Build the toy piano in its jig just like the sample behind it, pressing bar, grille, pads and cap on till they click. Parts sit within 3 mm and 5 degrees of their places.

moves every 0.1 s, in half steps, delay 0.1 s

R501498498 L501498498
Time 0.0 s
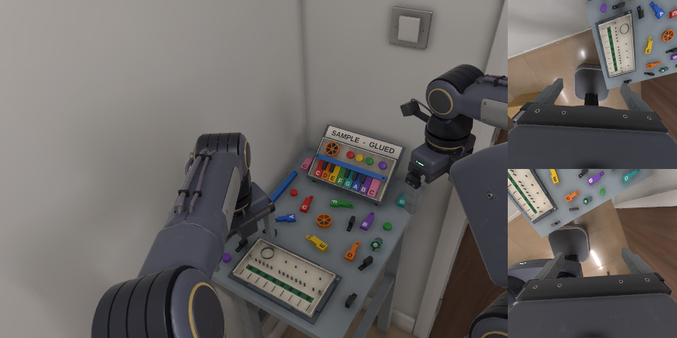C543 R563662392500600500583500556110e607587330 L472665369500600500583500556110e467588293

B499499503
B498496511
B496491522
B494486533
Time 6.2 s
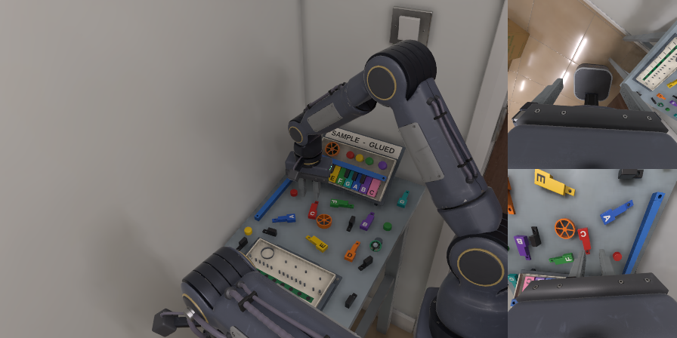C543 R508717449500600500407500536025e546603409 L475665314500600500512500599110e529588260

hold
R502498495
hold
hold
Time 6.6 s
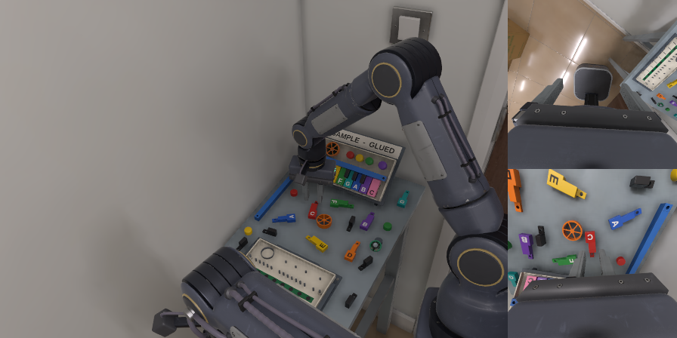C543 R510718447500600500405500531025e547602409 L475665314500600500512500599110e529588260

R502506499
R502516499
R502528499
R501532497
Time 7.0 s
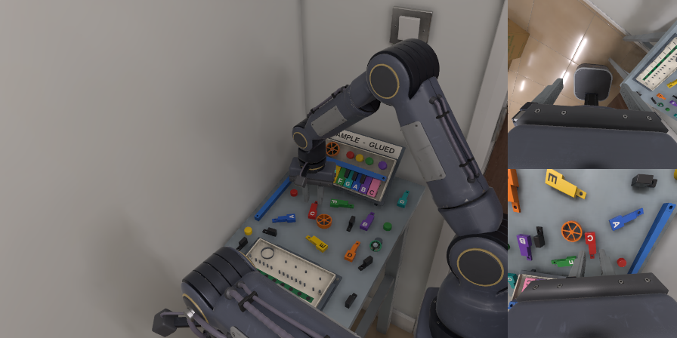C543 R510720447500600500405500531025e547603409 L475665314500600500512500599110e529588260

R501530497
R501522497
R502512499
hold
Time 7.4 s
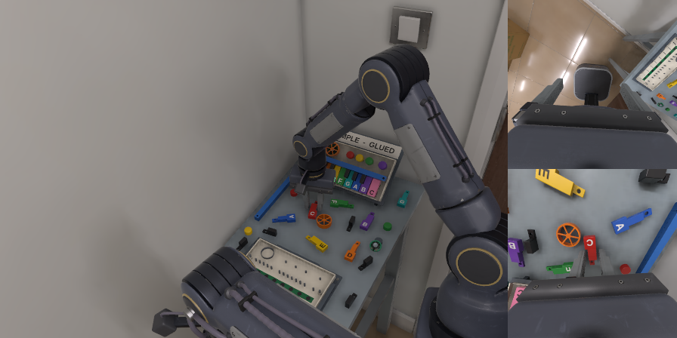C543 R510726447500600500405500531025e544606412 L475665314500600500512500599110e529588260

hold
hold
R501498497500500500484
hold
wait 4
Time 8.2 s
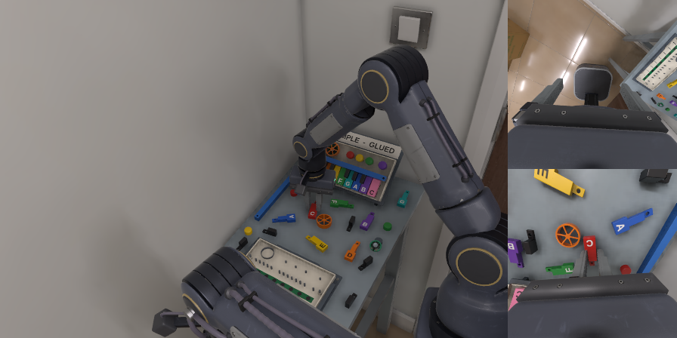C543 R510726447500600499405500531016e544606412 L475665314500600500512500599110e529588260

R502490499
R502480499502500499500
R501468497
R499460494
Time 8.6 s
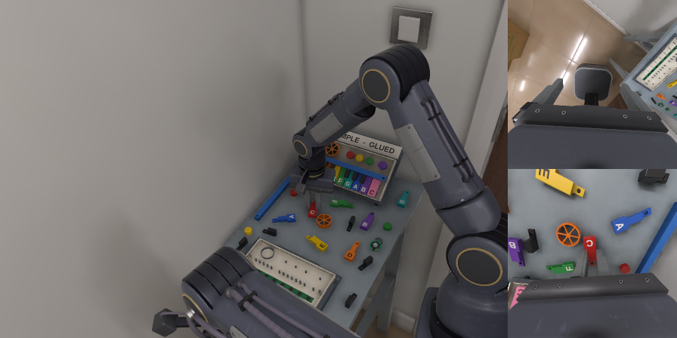C543 R510725447500600500405500531015e544605411 L475665314500600500512500599110e529588260

R484460481500504500500
R465470459500508500500
R440482435500512500500
R421494414500514500500
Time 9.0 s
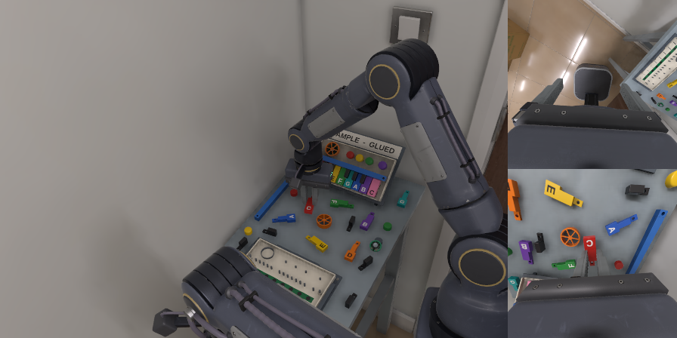C543 R506718444500600500406500533015e546601407 L475664314500600500512500599110e529588260

R410498404500516500500
R404498397500518500500e439506447
R407498398500520500500
R406498396500520500500
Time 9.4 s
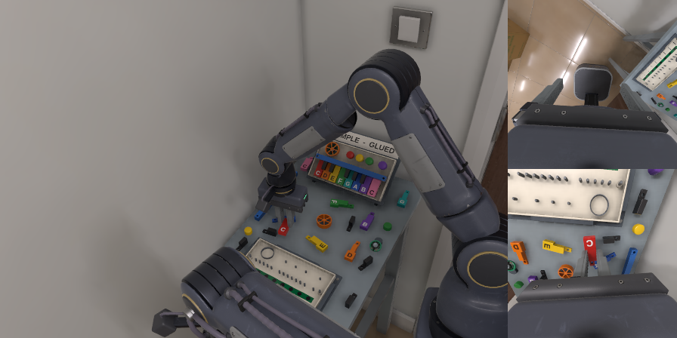C543 R488717425501600500410501544015e536602398 L475665314500600500512500599110e529588260

R417500409499516503500
R431504425499512503500
R453508449500508500500
R475508472500506500500
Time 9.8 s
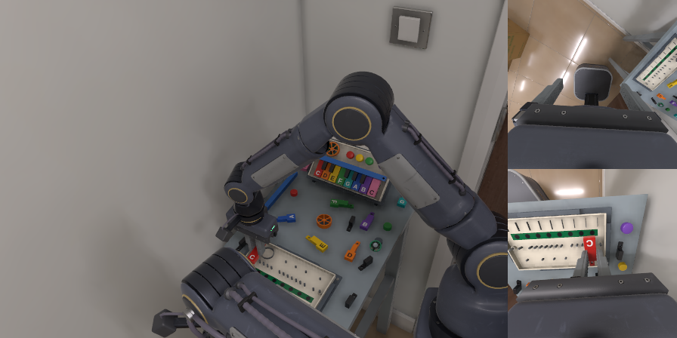C543 R471717406500600500416500554015e525605388 L475665314500600500512500599110e529588260

R493506490
hold
R502500499
hold
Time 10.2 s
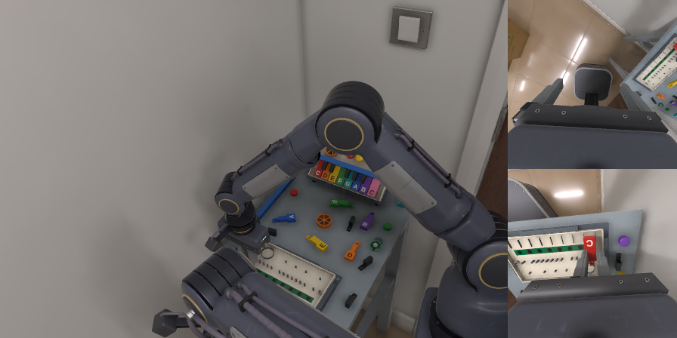C543 R467719403500600500417500556015e522606386 L475665314500600500512500599110e530588260

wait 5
R504502498
R503506496
R503510496498500501500
R501510497
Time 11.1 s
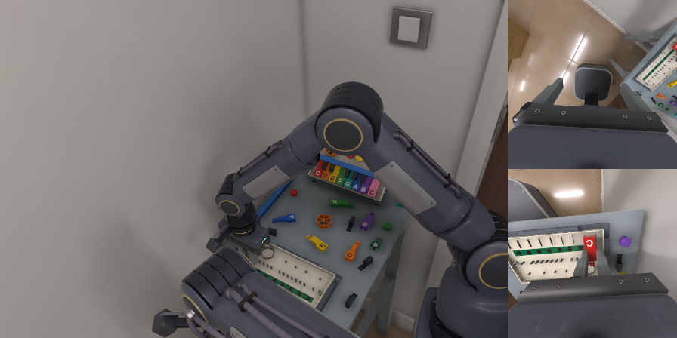C543 R467720402500600500417500556015e522607386 L475665314500600500512500599110e529588260

R502510499
R502510499501500502500
R502510499
R502510499
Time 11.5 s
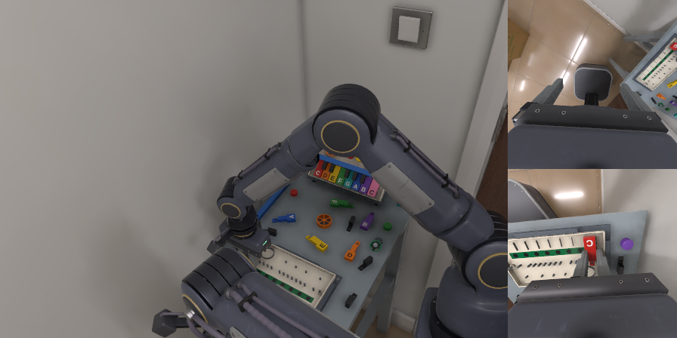C543 R467723402500600499417500556015e521608387 L475665314500600500512500599110e529588260

R502510499
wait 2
R502502499500500500510
R502502499500500500505
hold
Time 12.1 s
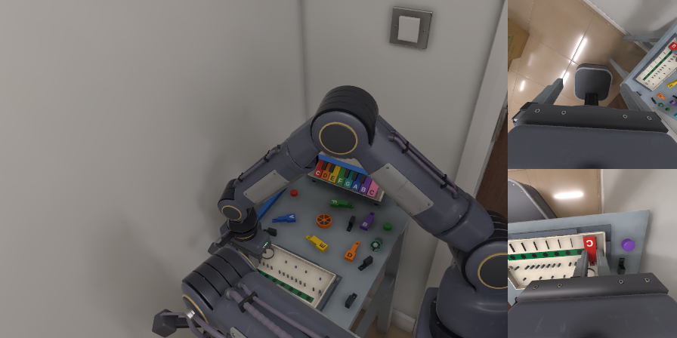C543 R467724402500600499417500556015e520609387 L475665314500600500512500599110e529588260

hold
hold
hold
R502494499
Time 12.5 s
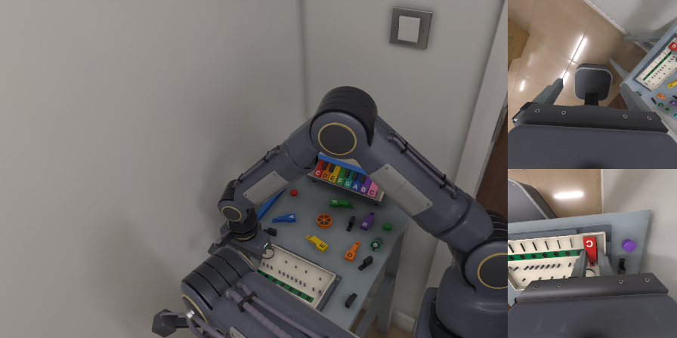C543 R468725402500600499417500556020e520609387 L475665314500600500512500599110e529588260

R502484499
R502472499
R504462498
R513460500
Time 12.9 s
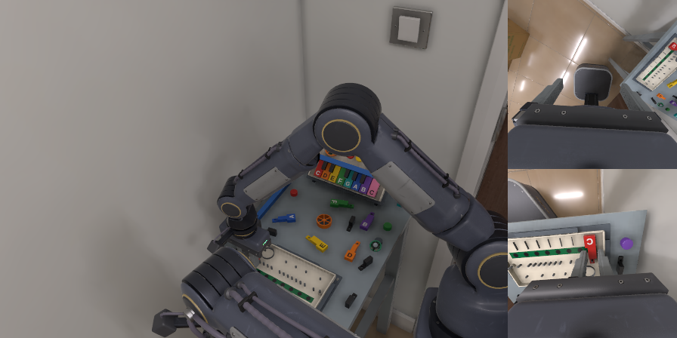C543 R468721402499600500417500556020e521608387 L475665314500600500512500599110e529588260

R535470503
R562480508
R589492510500498500500
R609496514e557462508
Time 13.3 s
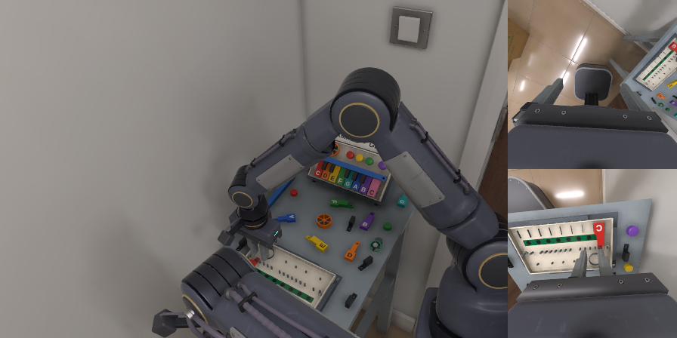C543 R476716404499600500417500556020e528602387 L475665314500600500512500599110e529588260

R616498515e562464508
R620498514501498497500
R621500515
R616498515500498500500
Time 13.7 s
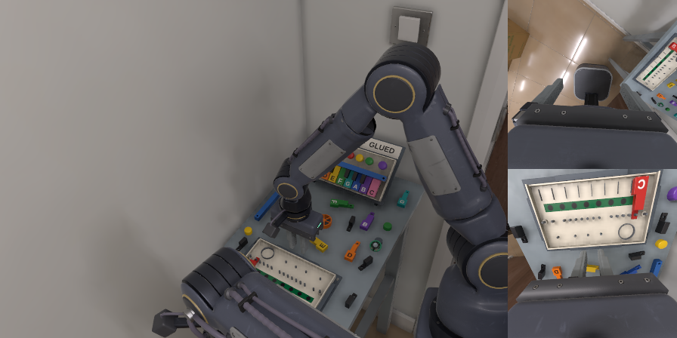C543 R500716407500600500416500555020e541594390 L475665314500600500512500599110e529588260

R618498515500498500500
R613498514
R596502511
R572506508
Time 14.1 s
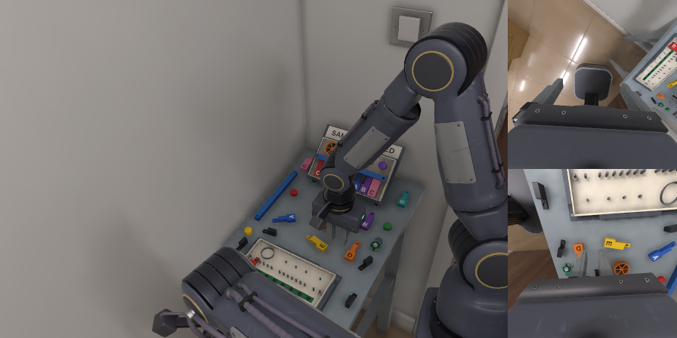C543 R524716410500600500416500554020e557589393 L475664314500600500512500599110e529588260

R540510505
R517508503
R506504499
hold
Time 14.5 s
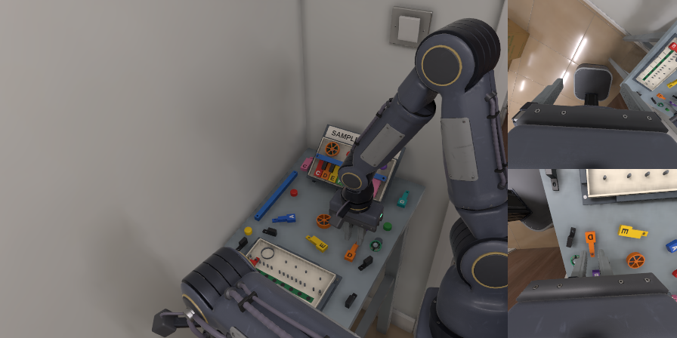C543 R531718411500600500416500554020e561589394 L475665314500600500512500599110e529588260

hold
R502506499500498500500
R502516499
R501528497
R503534496
